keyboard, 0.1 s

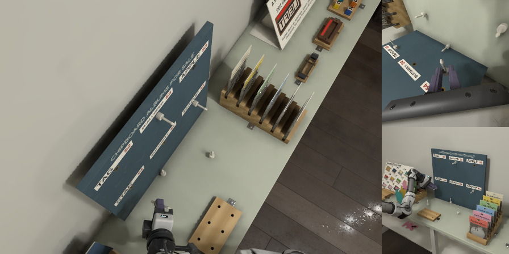R -92 997 159, -11 66 74, -22 71 -67, 17. Base. Camera 1162, 0 93 37, 100 0 0

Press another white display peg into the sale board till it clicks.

> a10 r5 w4 i2 e3 x17
